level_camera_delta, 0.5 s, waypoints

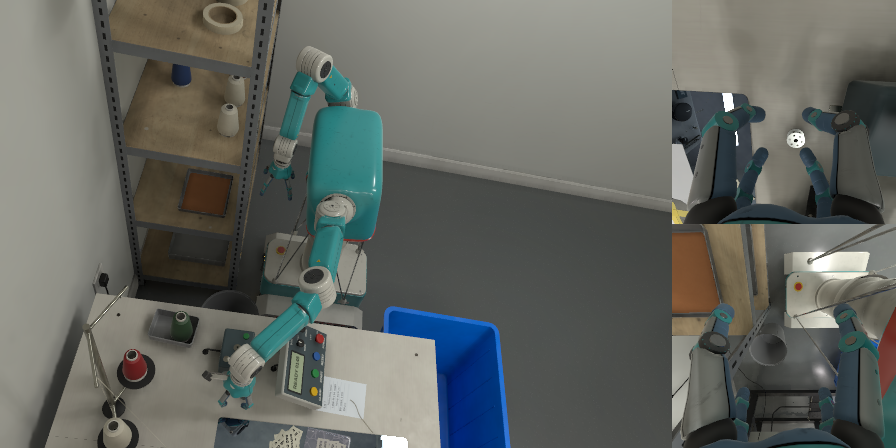R 124 1664 1349, 0 100 0, 67 0 -75, 126, tips 0 -73 123, 72 0 123, 0 72 123, -72 0 123. L 46 1598 533, -7 100 -6, -70 0 71, 57, tips 0 35 123, 35 0 123, 0 -36 123, -36 0 123. Camera 2443, 17 80 58, 98 -20 0

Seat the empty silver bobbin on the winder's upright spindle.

R501500500500500500500 L521511512507475494493t500496500i497500500m500504500r504500499
